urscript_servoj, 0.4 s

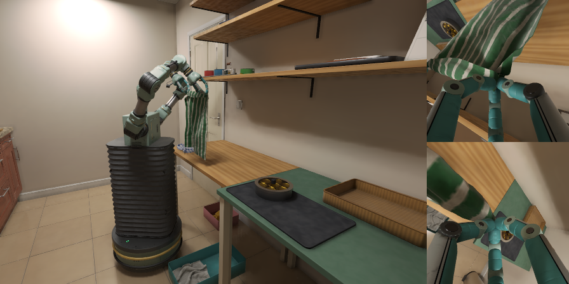R joints 149 29 -98 88 -101 101 -110, 489 -109 520, 65 16 -74, 62 -67 40, 2, tips 0 -13 142, 7 -1 146, -7 -2 145. L joints 139 33 -56 107 -125 146 168, 323 125 520, 63 -21 -75, -52 60 -60, 2, tips 0 6 146, 10 -6 141, -5 -9 146. Torso joints 260. Base. Camera 632 -1552 546, -6 97 -24, 100 7 1
servoj([2.6084, 0.5032, -1.7054, 1.5309, -1.7576, 1.7688, -1.9274]) # right
rq_move(251) # right
set_thumb([0.000, -0.013, 0.142]) # right
set_index([0.007, -0.001, 0.146]) # right
set_middle([-0.007, -0.002, 0.145]) # right
servoj([2.4304, 0.5722, -0.9760, 1.8712, -2.1836, 2.5539, 2.9256]) # left
rq_move(251) # left
set_thumb([0.000, 0.006, 0.146]) # left
set_index([0.010, -0.006, 0.141]) # left
set_middle([-0.005, -0.009, 0.146]) # left
set_torso([0.260])
set_base([0.000, 0.000, 0.0000])

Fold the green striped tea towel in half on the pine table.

servoj([2.6023, 0.5085, -1.7037, 1.5472, -1.7613, 1.7611, -1.9137]) # right
rq_move(225) # right
set_thumb([0.000, -0.001, 0.135]) # right
set_index([-0.022, -0.013, 0.123]) # right
set_middle([0.020, -0.011, 0.123]) # right
servoj([2.4232, 0.5720, -0.9761, 1.8798, -2.1834, 2.5585, 2.9381]) # left
rq_move(228) # left
set_thumb([0.000, -0.016, 0.131]) # left
set_index([-0.006, 0.003, 0.131]) # left
set_middle([0.021, 0.012, 0.122]) # left
